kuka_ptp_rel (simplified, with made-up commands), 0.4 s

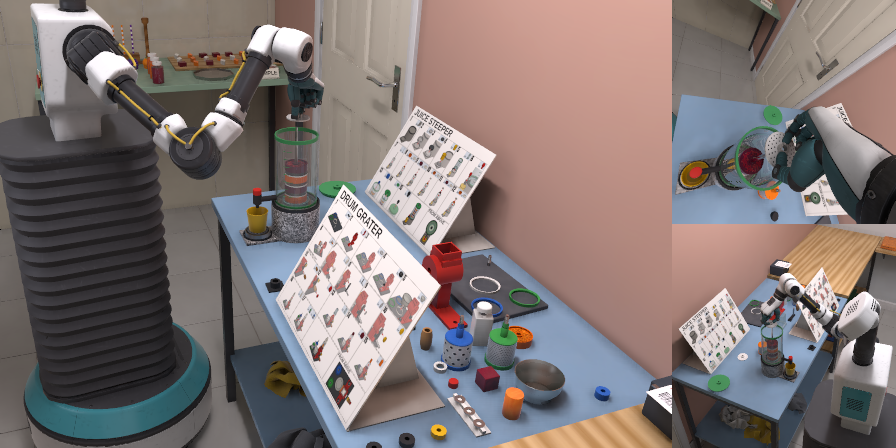R joints 38 50 114 82 -103 -15, 466 -325 315, 0 0 -100, 64 76 0, 6, tips 18 30 107, 19 58 108, 6 45 63, -10 42 56, -22 41 51. Torso joints 331. Base. Camera -177 -1769 822, 41 79 -45, 89 -45 4

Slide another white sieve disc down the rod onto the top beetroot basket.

PTP_REL {A1 -5.67, A2 1.15, A3 0.87, A4 -1.11, A5 4.81, A6 -2.04}
GRIP(0.0)
